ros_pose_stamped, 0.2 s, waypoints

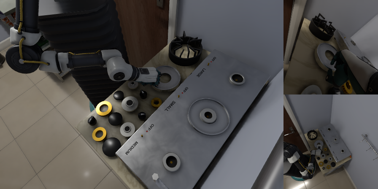R 302 -323 22, 17 5 -98, 95 25 18, 7, tips 17 31 107, 18 63 108, 6 44 74, -10 40 66, -21 39 60. Base. Camera 299 -801 683, -6 53 -84, 99 -3 -9
pose: {position: {x: 0.3022, y: -0.3231, z: 0.0220}, orientation: {x: 0.607, y: 0.790, z: 0.071, w: 0.053}}
gripper: {position: 0.0067}
thumb: {thumb_x: 0.0173, thumb_y: 0.0314, thumb_z: 0.1066}
index: {index_x: 0.0183, index_y: 0.0627, index_z: 0.1077}
middle: {middle_x: 0.0065, middle_y: 0.0435, middle_z: 0.0738}
ring: {ring_x: -0.0096, ring_y: 0.0404, ring_z: 0.0662}
little: {little_x: -0.0214, little_y: 0.0387, little_z: 0.0597}
base: {forward: 0.0000, left: 0.0000, turn_left: 0.000}

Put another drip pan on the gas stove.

pose: {position: {x: 0.3024, y: -0.3232, z: 0.0170}, orientation: {x: 0.607, y: 0.790, z: 0.072, w: 0.055}}
thumb: {thumb_x: 0.0171, thumb_y: 0.0307, thumb_z: 0.1065}
index: {index_x: 0.0183, index_y: 0.0626, index_z: 0.1077}
middle: {middle_x: 0.0065, middle_y: 0.0436, middle_z: 0.0740}
ring: {ring_x: -0.0096, ring_y: 0.0405, ring_z: 0.0656}
little: {little_x: -0.0212, little_y: 0.0387, little_z: 0.0597}
